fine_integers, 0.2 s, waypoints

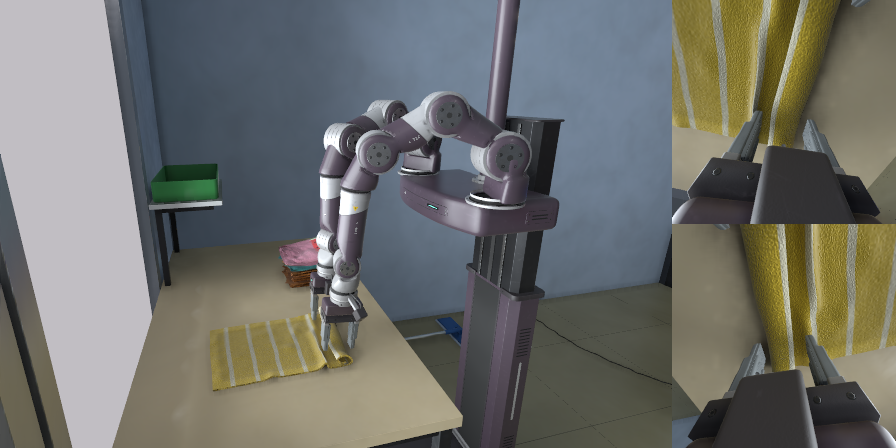R 401 -58 33, 9 4 -100, 100 -1 8, 60. L 408 92 32, 9 -3 -100, -100 0 -9, 60. Base. Camera 665 966 639, -26 -92 -30, -96 28 0
40100,-5822,3252,22051,21843,1328,5964,40754,9151,3220,-21805,21940,-1277,6002,0,0,0

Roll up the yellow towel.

40062,-5794,2271,22005,21807,1318,5964,40685,9115,2210,-21798,21935,-1331,6003,3,-8,2
